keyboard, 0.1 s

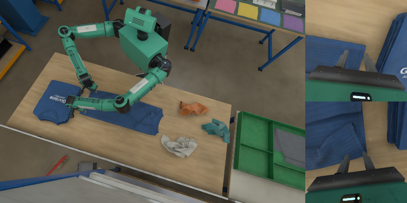R -426 1268 596, 0 100 0, -96 0 28, 39. L -486 1258 406, 0 100 0, -96 0 28, 46. Base. Camera 2123, 7 93 37, 100 -8 0

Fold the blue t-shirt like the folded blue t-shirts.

R> f1 L> f1
